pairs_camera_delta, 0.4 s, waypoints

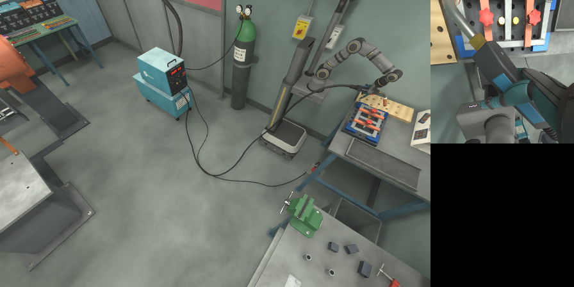R 1134 -420 1376, -10 -42 90, -19 90 40, 52, tips 28 9 107, 21 112 91, 4 37 80. Base. Camera 1325, -2 -56 -83

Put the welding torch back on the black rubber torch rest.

position x=-1 y=-9 z=-12 rotation rx=+0.3 ry=-2.7 rz=+2.4 grip=-15 thumb thumb_x=+2 thumb_y=+22 thumb_z=-1 index index_x=+0 index_y=-3 index_z=+2 middle middle_x=+0 middle_y=-9 middle_z=-11 | base forward=+0 left=+0 turn_left=+0.0
